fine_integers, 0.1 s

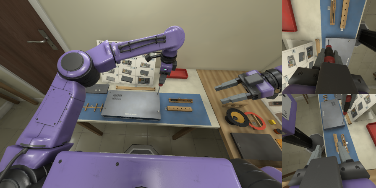R 361 -332 258, 2 70 -71, 100 -3 0, 55. L 493 -102 206, 0 0 -100, -99 17 0, 30. Base. Head 2 55. Camera 121 3 590, 57 2 -82, 4 -100 0
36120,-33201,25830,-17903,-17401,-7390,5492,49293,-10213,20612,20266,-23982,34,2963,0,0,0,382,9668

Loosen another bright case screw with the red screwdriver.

36161,-33235,25804,-17903,-17394,-7387,5492,49606,-10323,20498,27430,-15304,39,0,0,-3,4,379,9667
